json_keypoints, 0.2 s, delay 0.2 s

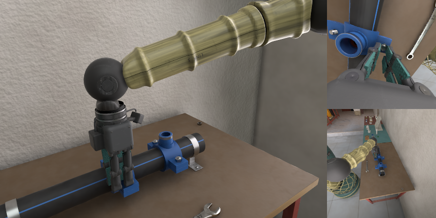R 721 36 96, -1 0 -100, -100 -5 1, 16. Camera 250 182 453, 80 -46 -37, -51 -86 -4
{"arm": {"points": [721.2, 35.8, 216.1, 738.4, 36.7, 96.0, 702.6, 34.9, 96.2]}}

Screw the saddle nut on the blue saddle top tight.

{"arm": {"points": [720.7, 36.6, 215.8, 745.4, 37.9, 95.6, 694.6, 35.2, 95.9]}}
